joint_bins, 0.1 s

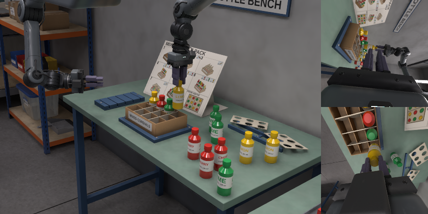R joints 81 15 -114 96 -64 -12 80, 399 -56 213, 0 0 -100, 100 0 0, 25. L joints -6 49 -96 80 81 31 -37, 200 236 170, 82 -57 0, 0 0 100, 14. Torso joints 671. Base. Camera -601 -1205 704, 58 73 -37, 79 -61 3

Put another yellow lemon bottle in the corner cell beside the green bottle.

126 127 127 126 129 127 127 41 128 128 128 128 128 128 128 37 128 128 128 128
